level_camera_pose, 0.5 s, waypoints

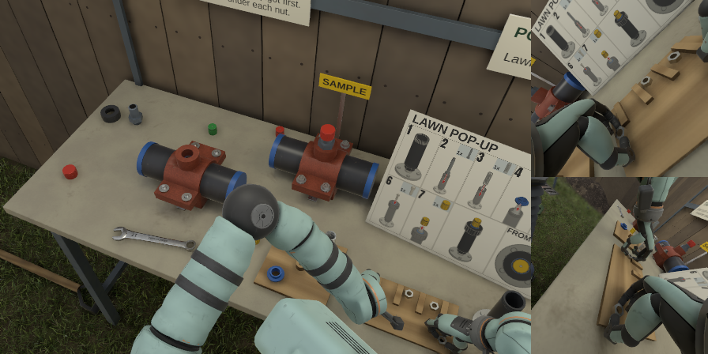R 365 1012 381, 0 100 0, -68 0 74, 8, tips 15 25 90, 15 54 92, 5 37 63. L 218 1012 481, 0 100 0, -34 0 -94, 8, tips 15 -25 91, 15 -54 92, 5 -37 63. Base. Camera 1018, 0 77 63, 100 1 0
R591753345500600500432500574008t500500500i500500500m500500500 L554753370500600500466500406008t500500500i500500500m500500500 B500500500

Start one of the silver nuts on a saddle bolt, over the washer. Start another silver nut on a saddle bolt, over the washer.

R591753345500600500432500574000t501506497i502493497m500500497 L554753370500600500466500406000t500494496i501507496m500500497
